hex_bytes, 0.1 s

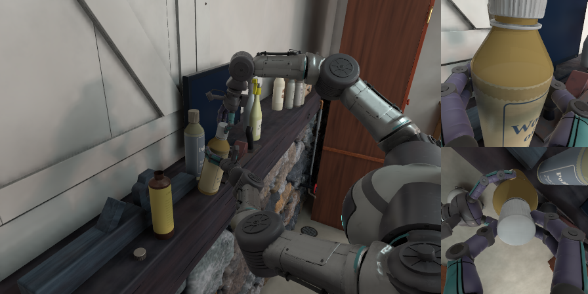R 12 286 750, -23 96 12, -29 -18 94, 24, tips 0 -17 95, 8 18 96, -8 18 96. L -1 362 760, -42 -16 89, 88 15 44, 56, tips 0 31 96, 8 -36 97, -8 -36 97. Camera 509, 0 42 91, 100 -1 0

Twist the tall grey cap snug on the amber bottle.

8047FC8027FB7F29D4E1D800800800800800800800800800800800800800800800837800800800800800800800800800
